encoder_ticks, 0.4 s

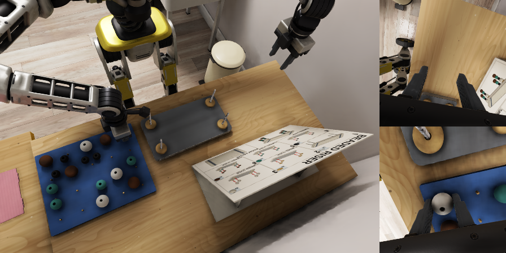R joints 98 47 -123 118 -98 64 -18, 364 -189 19, 0 0 -100, 100 -1 0, 35. L joints 85 78 -75 112 -87 100 126, 377 370 175, 0 0 -100, 100 4 0, 53. Torso joints 432. Base. Camera 682 -173 740, -32 26 -91, 42 90 11
3165,2582,654,3395,935,2775,1847,35,3017,2940,1192,3319,1057,3182,3480,53,432,0,0,2048

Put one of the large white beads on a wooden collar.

3193,2592,671,3411,965,2803,1840,29,3017,2940,1192,3319,1057,3182,3479,53,432,0,0,2048
